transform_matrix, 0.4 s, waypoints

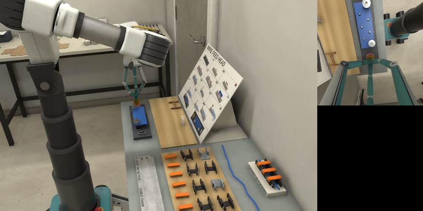R 331 155 88, 0 0 -100, -79 62 0, 0, tips 0 -5 199, 5 3 199, -4 3 200. Camera 279 -1098 715, 11 87 -49, 99 -15 -5
matrix: -0.619 -0.785 0.002 0.331 -0.785 0.619 -0.003 0.155 0.001 -0.003 -1.000 0.088; gripper: 0.000; thumb: 0.000 -0.005 0.199; index: 0.005 0.003 0.199; middle: -0.004 0.003 0.200

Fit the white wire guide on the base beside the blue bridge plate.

matrix: -0.619 -0.785 0.002 0.330 -0.785 0.619 -0.003 0.154 0.001 -0.004 -1.000 0.090; gripper: 0.003; thumb: 0.000 0.004 0.196; index: -0.009 -0.005 0.194; middle: 0.010 -0.006 0.194
